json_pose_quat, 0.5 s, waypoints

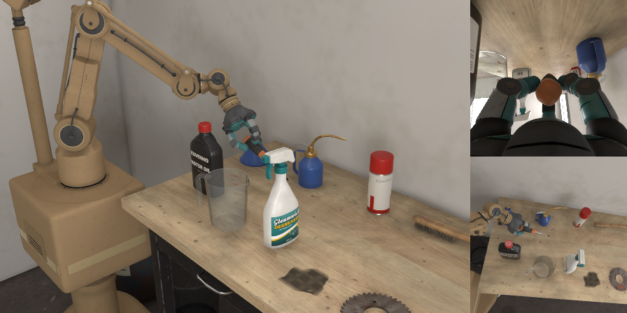R 408 -430 147, 2 -69 -73, 81 -41 41, 28, tips 0 -25 118, 23 13 119, -19 11 118. Camera -674 -1723 888, 56 71 -42, 78 -63 -4
{"arm": {"position": [0.408, -0.430, 0.147], "rotation": [0.332, 0.825, 0.428, -0.160], "gripper": 0.028, "thumb": [0.000, -0.025, 0.118], "index": [0.023, 0.013, 0.119], "middle": [-0.019, 0.011, 0.118]}}

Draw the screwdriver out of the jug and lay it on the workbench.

{"arm": {"position": [0.410, -0.428, 0.132], "rotation": [0.328, 0.797, 0.474, -0.179], "gripper": 0.013, "thumb": [0.001, -0.014, 0.112], "index": [0.009, 0.001, 0.107], "middle": [-0.012, 0.007, 0.113]}}
